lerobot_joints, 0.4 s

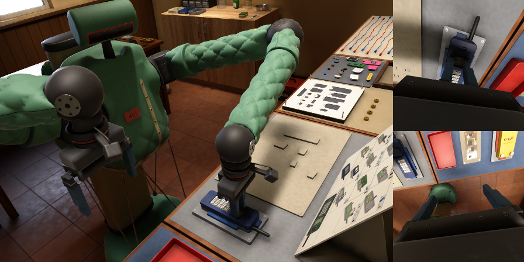R joints -1 117 22 122 -57 91 -142, 529 -438 259, 0 0 -100, 0 -100 0, 110. L joints 108 10 -102 98 -74 79 -95, 674 -192 48, 0 1 -100, 0 -100 -1, 22. Torso joints 493. Camera 954 -671 659, -53 65 -54, 81 57 -11
{"right_j1.pos": -1.1, "right_j2.pos": 117.0, "right_j3.pos": 21.6, "right_j4.pos": 122.5, "right_j5.pos": -56.9, "right_j6.pos": 90.8, "right_j7.pos": -141.8, "right_grip.pos": 100, "left_j1.pos": 108.1, "left_j2.pos": 9.7, "left_j3.pos": -102.3, "left_j4.pos": 98.0, "left_j5.pos": -73.8, "left_j6.pos": 78.9, "left_j7.pos": -95.3, "left_grip.pos": 20, "t1.pos": 492.6}

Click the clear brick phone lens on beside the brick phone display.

{"right_j1.pos": -0.9, "right_j2.pos": 117.0, "right_j3.pos": 21.6, "right_j4.pos": 122.6, "right_j5.pos": -56.9, "right_j6.pos": 90.9, "right_j7.pos": -141.7, "right_grip.pos": 100, "left_j1.pos": 109.1, "left_j2.pos": 10.4, "left_j3.pos": -101.3, "left_j4.pos": 98.7, "left_j5.pos": -72.8, "left_j6.pos": 80.1, "left_j7.pos": -95.2, "left_grip.pos": 57, "t1.pos": 492.7}
